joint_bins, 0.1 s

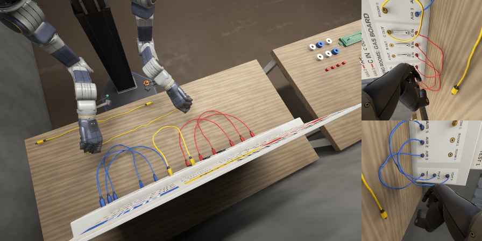R joints -47 14 33 110 -40 -69 -28, 519 -214 129, 28 -69 -67, 94 33 6, 12, tips 17 28 106, 17 66 108, 7 44 74, -10 40 66, -21 39 59. L joints -48 6 36 114 -42 -71 -21, 479 271 111, 17 73 -67, -98 18 -5, 12, tips 17 -28 106, 17 -66 108, 6 -44 74, -10 -40 66, -21 -39 59. Torso joints 574. Base. Camera 742 43 868, -24 20 -95, 39 92 9

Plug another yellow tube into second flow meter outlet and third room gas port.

127 123 128 119 117 128 146 32 128 128 128 128 128 128 128 128 128 128 128 128 128 128 128 127 126 127 120 118 123 143 33 128 128 128 128 128 128 128 128 128 128 128 128 128 128 128 128 128 128 128
